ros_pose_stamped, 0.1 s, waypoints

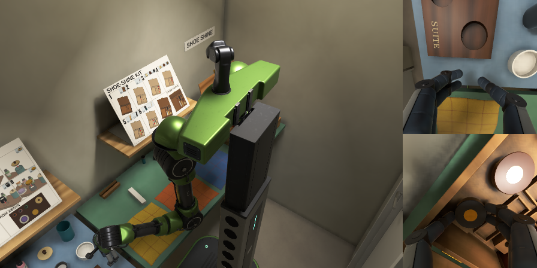R 288 -843 884, 0 0 -100, -70 72 0, 52, tips 0 -34 145, 12 34 146, -12 35 146. L 276 475 941, 0 5 -100, 99 -12 -1, 27, tips 0 23 145, 12 -21 146, -12 -22 147. Base. Camera -426 843 2240, 41 -64 -66, -84 -54 0
right_pose: {position: {x: 0.2884, y: -0.8427, z: 0.8840}, orientation: {x: -0.376, y: 0.927, z: 0.000, w: 0.002}}
right_gripper: {position: 0.0517}
right_thumb: {thumb_x: 0.0000, thumb_y: -0.0345, thumb_z: 0.1451}
right_index: {index_x: 0.0115, index_y: 0.0340, index_z: 0.1459}
right_middle: {middle_x: -0.0115, middle_y: 0.0346, middle_z: 0.1462}
left_pose: {position: {x: 0.2760, y: 0.4752, z: 0.9415}, orientation: {x: -0.749, y: -0.662, z: -0.015, w: 0.018}}
left_gripper: {position: 0.0274}
left_thumb: {thumb_x: 0.0000, thumb_y: 0.0229, thumb_z: 0.1453}
left_index: {index_x: 0.0115, index_y: -0.0212, index_z: 0.1460}
left_middle: {middle_x: -0.0115, middle_y: -0.0219, middle_z: 0.1466}
base: {forward: 0.0000, left: 0.0000, turn_left: 0.000}

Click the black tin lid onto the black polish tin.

right_pose: {position: {x: 0.2879, y: -0.8415, z: 0.8842}, orientation: {x: -0.375, y: 0.927, z: 0.001, w: 0.003}}
right_gripper: {position: 0.0591}
right_thumb: {thumb_x: 0.0000, thumb_y: -0.0380, thumb_z: 0.1451}
right_index: {index_x: 0.0115, index_y: 0.0375, index_z: 0.1459}
right_middle: {middle_x: -0.0115, middle_y: 0.0382, middle_z: 0.1462}
left_pose: {position: {x: 0.2757, y: 0.4755, z: 0.9414}, orientation: {x: -0.754, y: -0.657, z: -0.016, w: 0.018}}
left_gripper: {position: 0.0267}
left_thumb: {thumb_x: 0.0000, thumb_y: 0.0225, thumb_z: 0.1452}
left_index: {index_x: 0.0115, index_y: -0.0213, index_z: 0.1460}
left_middle: {middle_x: -0.0115, middle_y: -0.0212, middle_z: 0.1455}
base: {forward: -0.0001, left: 0.0005, turn_left: 0.000}
